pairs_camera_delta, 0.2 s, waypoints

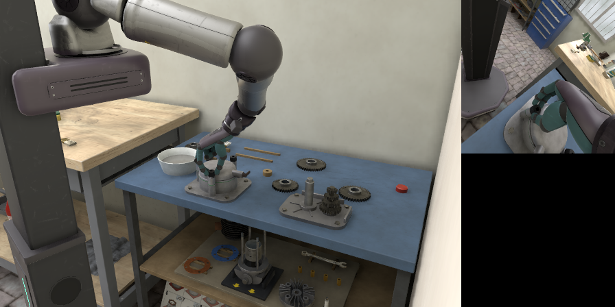R -55 51 1145, 1 92 39, -99 -5 15, 14, tips 13 32 123, 23 61 125, 6 62 125, -10 43 56, -22 41 51. Base. Camera 572, -1 -92 -38

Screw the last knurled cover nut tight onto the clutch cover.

position x=+1 y=+0 z=-1 rotation rx=-0.2 ry=-6.4 rz=-3.0 grip=+3 thumb thumb_x=+0 thumb_y=-3 thumb_z=+0 index index_x=+0 index_y=+3 index_z=+0 middle middle_x=+0 middle_y=+3 middle_z=+0 ring ring_x=+0 ring_y=+0 ring_z=+0 little little_x=+1 little_y=-1 little_z=+1 | base forward=+0 left=+0 turn_left=+0.0
